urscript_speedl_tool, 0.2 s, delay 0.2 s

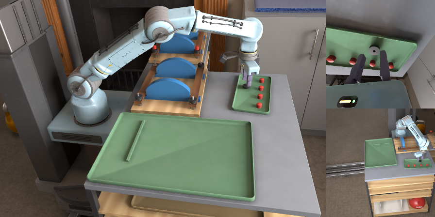R 285 612 1041, 0 100 0, -9 0 100, 36. Base. Camera 654, -4 58 82, 100 6 0

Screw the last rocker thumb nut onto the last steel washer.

speedl(in_tool([0.000, 0.000, 0.015, 0.00, 0.00, 0.00]), a=5)
rq_move(128)
set_base([0.000, 0.000, 0.00])
